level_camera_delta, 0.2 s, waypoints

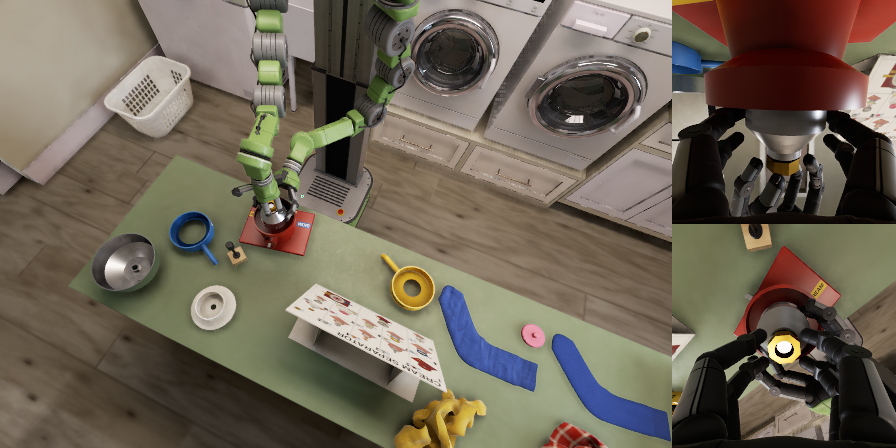R -178 896 492, 0 100 0, -41 0 91, 36, tips 19 -26 147, 18 26 147, -18 26 146, -18 -26 146. L -179 945 493, -36 27 -89, 93 0 -37, 78, tips 18 48 146, 18 -46 146, -18 -57 145, -18 57 145. Base. Camera 1080, 3 90 43, 100 -3 0

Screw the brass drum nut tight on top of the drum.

R500500500500497500496t500503500i500497500m500498500r500503500 L500502500500500499485t500462492i500554481m500500500r500500500 B500500500
